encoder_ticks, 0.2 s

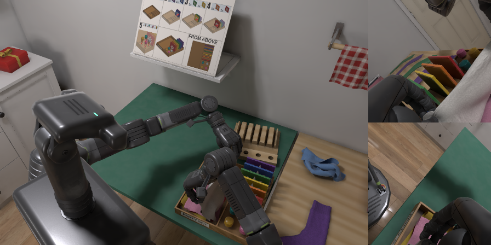R joints 62 23 -59 111 79 -94 -30, 358 -21 109, 7 -22 -97, -29 93 -24, 0, tips 14 44 122, 22 55 125, 4 55 125, -12 51 122, -28 52 109. L joints 69 12 -48 45 102 -85 -80, 572 26 102, -6 -31 -95, 18 93 -32, 0, tips 16 -45 123, 22 -57 126, 4 -56 124, -13 -51 122, -28 -53 109. Torso joints 263. Base. Camera -45 -392 956, 51 54 -67, 71 -70 -3
2750,2307,1374,3308,2943,975,1709,0,14,44,122,22,55,125,4,55,125,-12,51,122,-28,52,109,2836,2186,1502,2556,3211,1085,1141,0,16,-45,123,22,-57,126,4,-56,124,-13,-51,122,-28,-53,109,263,0,0,2048

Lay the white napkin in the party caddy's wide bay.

2747,2299,1365,3306,2933,977,1715,0,17,58,116,20,44,121,5,51,123,-12,50,122,-28,52,109,2822,2198,1508,2572,3213,1092,1139,0,17,-61,116,21,-45,121,4,-52,123,-13,-51,122,-28,-54,109,263,0,0,2048
